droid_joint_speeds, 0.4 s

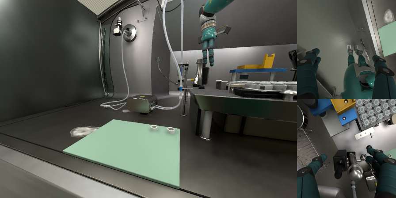R joints -24 139 -5 50 -35 96 49, 325 -651 1170, -15 -2 -99, -11 99 0, 99, tips 0 -58 146, 12 58 147, -12 57 147. L joints 115 65 -60 94 -62 115 -26, 397 189 1249, 0 0 -100, 0 -100 0, 126, tips 0 75 145, 12 -74 147, -12 -74 147. Torso joints 482. Base. Head -45 12. Camera 174 -66 1091, 69 -69 -21, -71 -71 0

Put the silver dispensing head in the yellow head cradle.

[-0.42, -0.01, 0.38, -0.11, 0.00, -0.10, 0.09, 0.23, 0.000, 0.002, -0.001, 0.000, -0.002, -0.002, 0.000, 0.001, -0.001, -0.01, 0.00, 0.00, 0.01, 0.00, 0.00, 0.00, 0.00, 0.000, 0.000, 0.000, 0.000, 0.000, 0.000, 0.000, 0.000, 0.000, 0.001, 0.000, 0.000, 0.000, 0.00, 0.00]
